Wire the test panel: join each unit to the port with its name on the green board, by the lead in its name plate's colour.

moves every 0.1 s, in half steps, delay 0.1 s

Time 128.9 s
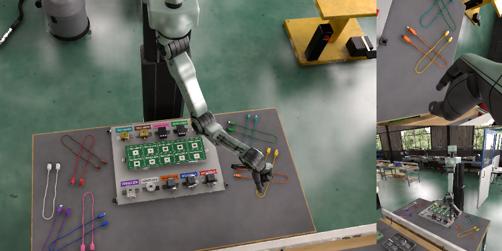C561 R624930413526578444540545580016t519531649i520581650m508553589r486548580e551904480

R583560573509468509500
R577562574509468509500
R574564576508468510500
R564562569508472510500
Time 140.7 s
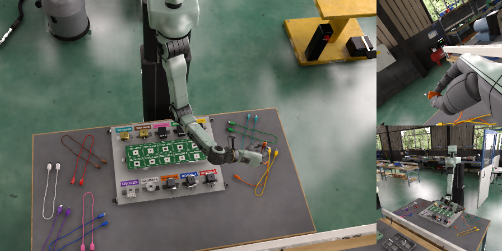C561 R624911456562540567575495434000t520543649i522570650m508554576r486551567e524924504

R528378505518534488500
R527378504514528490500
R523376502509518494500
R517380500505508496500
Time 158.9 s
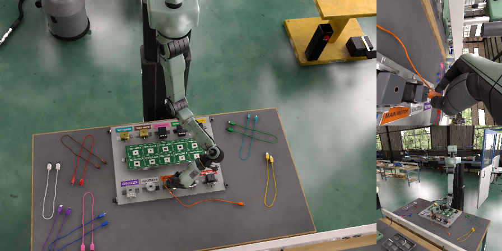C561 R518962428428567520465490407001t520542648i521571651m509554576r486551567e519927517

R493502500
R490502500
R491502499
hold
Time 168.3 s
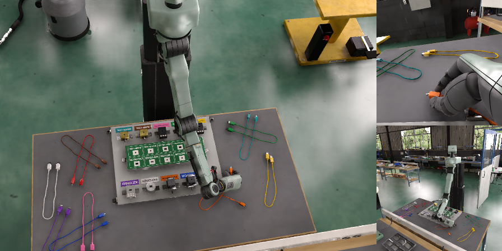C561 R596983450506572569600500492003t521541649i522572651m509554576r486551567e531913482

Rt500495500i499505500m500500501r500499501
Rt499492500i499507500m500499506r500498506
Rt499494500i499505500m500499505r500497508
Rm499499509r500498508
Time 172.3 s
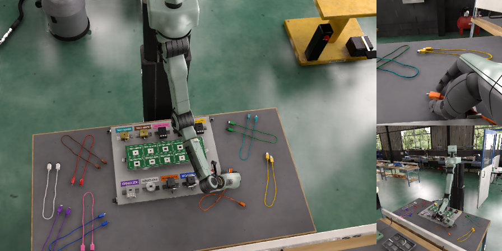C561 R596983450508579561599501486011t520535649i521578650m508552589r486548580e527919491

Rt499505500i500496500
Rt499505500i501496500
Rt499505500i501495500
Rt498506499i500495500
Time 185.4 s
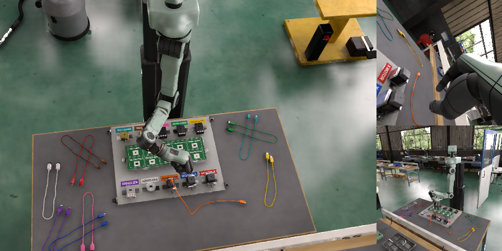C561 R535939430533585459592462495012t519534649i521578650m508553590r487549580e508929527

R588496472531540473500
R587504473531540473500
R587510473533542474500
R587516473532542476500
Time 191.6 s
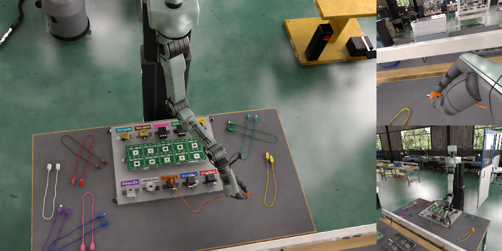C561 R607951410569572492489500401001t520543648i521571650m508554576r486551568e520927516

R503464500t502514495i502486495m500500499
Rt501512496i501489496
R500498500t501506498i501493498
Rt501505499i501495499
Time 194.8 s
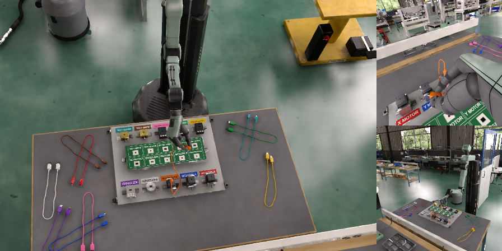C561 R534944467557572459442500419001t522542649i522571650m508554576r486551569e511927600

hold
hold
hold
hold
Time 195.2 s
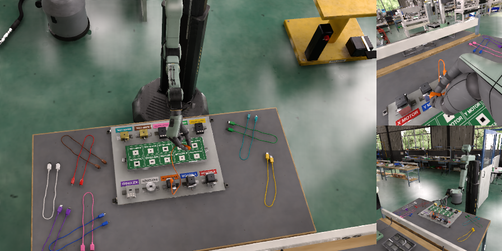C561 R534944467556572459442500419001t522542649i522571650m508554576r486551569e511927601

R508496503498496504500 B500500500
R516492503495490508500
R522492504488480517500
R526494504481472526500
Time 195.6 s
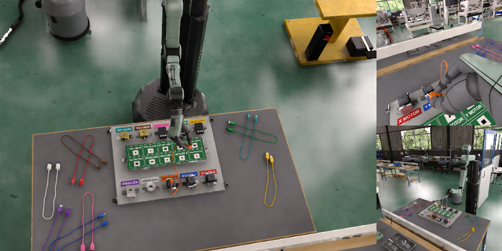C561 R536943468555573460446495416001t522542649i522571650m508554576r486551569e511927601

R526500504479466530500t501506498i501493498
R524506504479462532500t501508497i501492497r500500499
R520510504479462532500t501509497i501490497
R518512504477462532500t501512496i502488496
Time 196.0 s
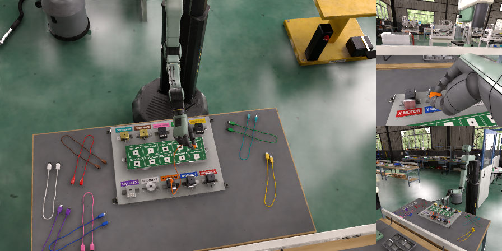C561 R541944469547580462475471408001t522543648i522571650m508554576r486551568e511927603

R516512503477462532500t501513496i502487496m500500499
R514514503479464530500t501514496i502486495
R514514503479466530500t501513496
R514516503481466530500
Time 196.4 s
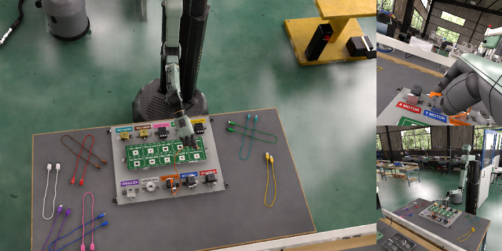C561 R544947469538584460510454412000t522543648i521571650m508554576r486551568e510927603

R512516503481464530500
R510518503479464532500
R510518503477464532500
R510520503479460534500
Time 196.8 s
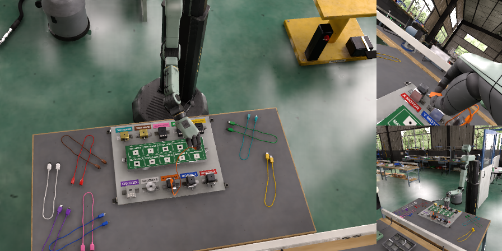C561 R547951470528585456544447427000t522543648i521571650m508554576r486551568e510927601

R510522503479460534500
R508524503477460534500
R506524505477460536500
R506522505477460536500
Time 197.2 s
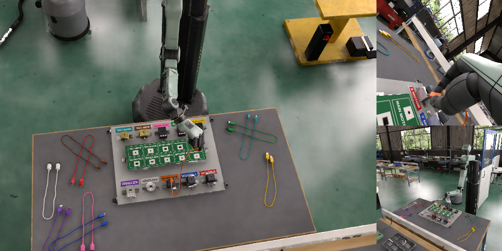C561 R548956470521583448576453455000t522543648i521571650m508554576r486551568e509926596

R506522503477458536500
R504524502477458536500
R502526504479460534500
R502524502479462534500
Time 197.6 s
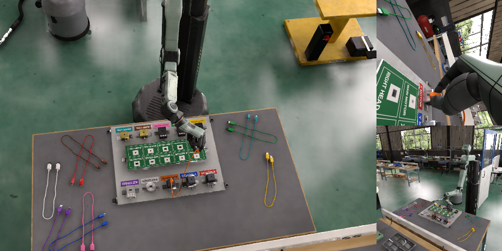C561 R549961471516577439596472490000t522543648i521571650m508554576r486551568e509924591

R502522502479466532500
R500516502486474523500
R500508502491482515500
R500504500t501511496i502489496
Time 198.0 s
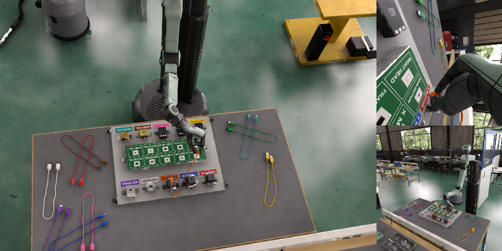C561 R549965471516572432599493515000t522543648i521571650m508554576r486551568e509923587

R500502500500498502500t500506498i501493498
Rt500505499i501495499
Rm500500501
Ri501494498
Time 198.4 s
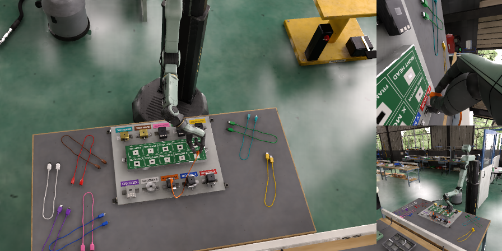C561 R550965471516571432598495518001t521542648i521571650m508554576r486551568e510923587

R500506500t500507498i501492498
R500512502
R500516502498500498500
R500516500
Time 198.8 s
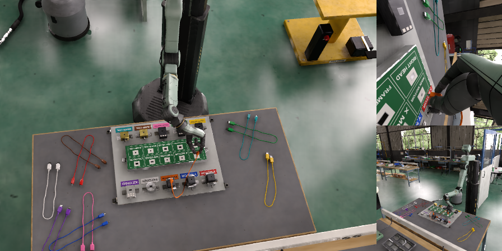C561 R550967471516571432598495518001t521542649i521571650m508554576r486551568e510923587

R500514500498502498500
R500508502
R500506502
R500504500
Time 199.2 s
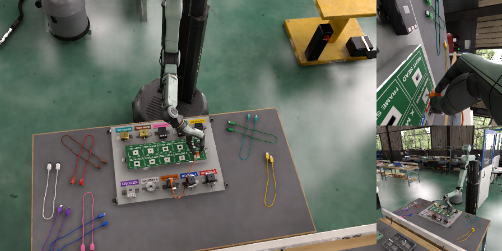C561 R550970471516570431598494517001t521542649i521571650m508554576r486551568e509923588

R500506498
R500506500
hold
R500504500t501508498i501491497
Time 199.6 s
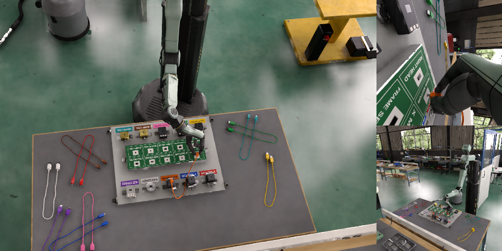C561 R550971471517570431598494517001t521542649i521571650m508554576r486551568e509923588

Rt501510497i502490496m500500499
Rt501512497i502488496
Rt501514496i502486496
R500504500t502517494i503484494
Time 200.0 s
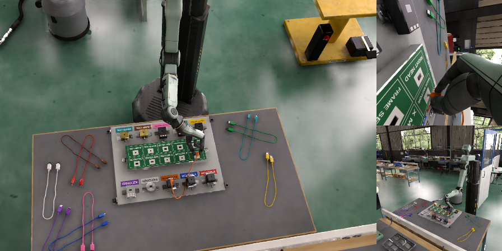C561 R550971471516570431598494517001t521543649i522570650m508554576r486551568e509923587

R498506500i503483493
R498508500
R498510500
hold
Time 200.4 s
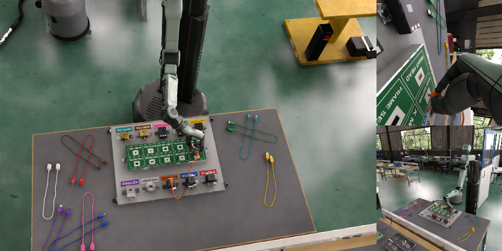C561 R549971471517570430598494517000t520543648i521570649m508554575r486551568e509923587

hold
R498508500
R498510500
R498510498
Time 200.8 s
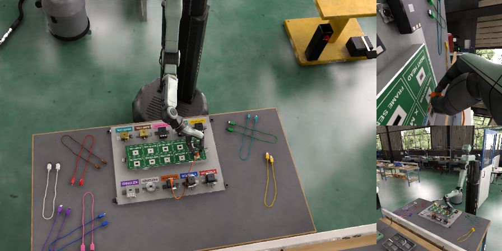C561 R549972471517570430598494517000t520544648i521571649m508554575r486551568e509923587

R498512498
hold
hold
R500506500t503512497i502487496
R500502500t501504499i501495499
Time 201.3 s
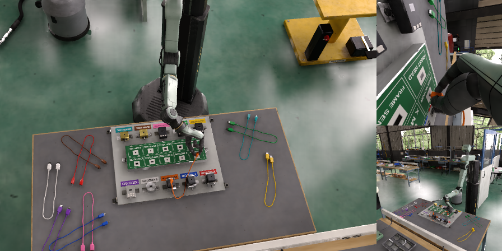C561 R549972471517570430598494517000t520544648i521571650m508554575r486551568e509923587

R500492496506498501500t499500500i500501500
R501484494510498499500t500499500
R503476494510500499500
R502474496510500499500t500499500i500501500
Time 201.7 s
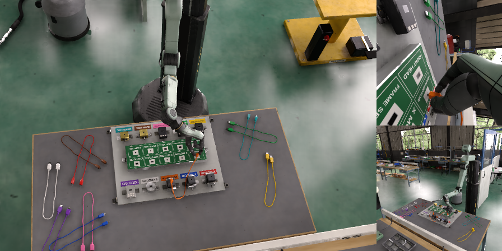C561 R549970470517573434598492518002t520542649i521573650m508554575r486551568e509922585

R502484498t500498500i500502500
Rt500498499
Rt500497500m500500502r500498505
Rt499497500m500498509r500499506
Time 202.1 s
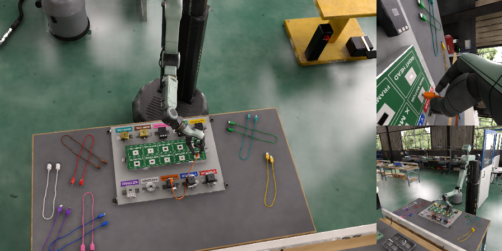C561 R549967470518575437598491517005t520540648i521575650m508554575r486551568e509921583

Rt499500500m499498514r501498511
R498498498t500504500i500496500
R498496498r500499505
Ri500496500
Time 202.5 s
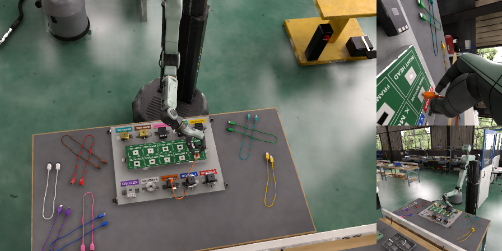C561 R549967470518575437598491517003t520541648i521573650m508552589r487549579e509921583

Rt500503500i500496500
R500500500t499503500i500496500
Rt499503500i500496500
Rt500503500i500501500
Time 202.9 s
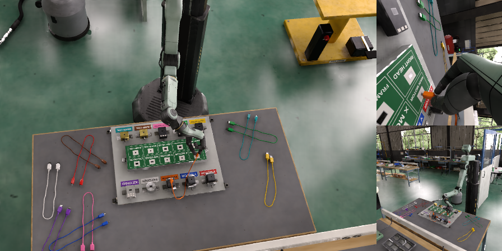C561 R549967470518575437598491517000t520544648i521569650m507552590r486549580e509921583

Rt501500500i500499500
Rt501504498i501494498m500500498r500500499
Rt501505498i501493498m501500496r500500496
hold
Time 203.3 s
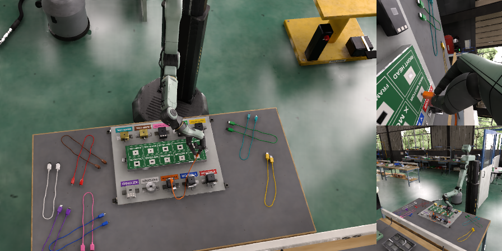C561 R549967470518575437598491517000t520545648i522567650m507552589r486549579e509921582

Ri501494498m500500496r500500496
Rm500500496r500500497
Rm500500496r500500497
Rm500500496r500501497
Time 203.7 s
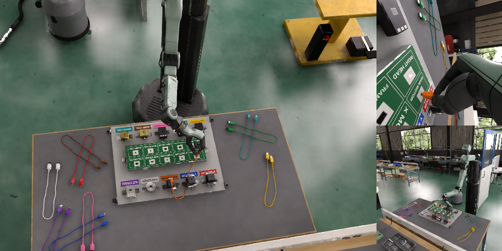C561 R549967470518575437598491517000t520546648i522566650m508552583r486549574e509921582

hold
Rm500501499r500501499
hold
R500502500m500500502r500500502
R502504502m500499504r500499503
R502506502r500499503
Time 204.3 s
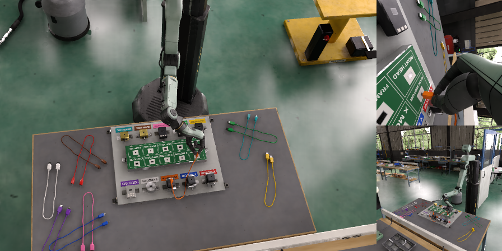C561 R549967470518575437598491517000t520546648i522566650m508553581r486550572e509921583

R500510500m500500503r500500503
R498512500r500500502
R496516500
R496518500
